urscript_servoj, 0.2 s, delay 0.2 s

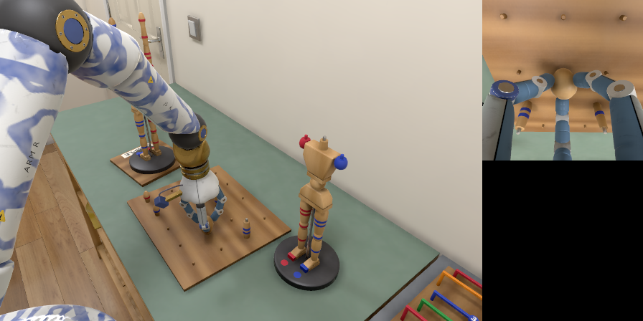R joints -39 40 -9 102 5 34 -32, 481 248 50, 8 -1 -100, 50 86 4, 26, tips 0 -20 146, 19 11 146, -18 10 146. Torso joints 590. Base. Camera 204 -283 624, 48 67 -56, 81 -59 -1
servoj([-0.6754, 0.7045, -0.1558, 1.7856, 0.0946, 0.5921, -0.5586])
rq_move(208)
set_thumb([0.000, -0.020, 0.146])
set_index([0.019, 0.011, 0.146])
set_middle([-0.018, 0.010, 0.146])
set_torso([0.590])
set_base([0.000, 0.000, 0.0000])

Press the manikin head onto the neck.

servoj([-0.6309, 0.5909, -0.1645, 1.7672, 0.0731, 0.7189, -0.5974])
rq_move(235)
set_thumb([0.000, 0.002, 0.135])
set_index([-0.007, -0.004, 0.130])
set_middle([0.007, -0.003, 0.131])
set_base([0.000, 0.000, -0.0002])
